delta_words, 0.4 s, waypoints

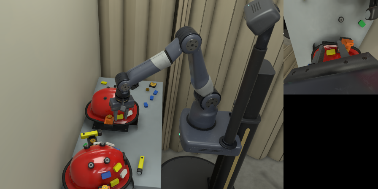R -60 954 1046, -6 100 5, -93 -4 -38, 42. Base. Camera 1125, 3 61 79, 100 -5 0

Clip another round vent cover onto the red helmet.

R right 17 down 47 near 40 tipaway 4 ccw 16 tipleft 3 B500500500
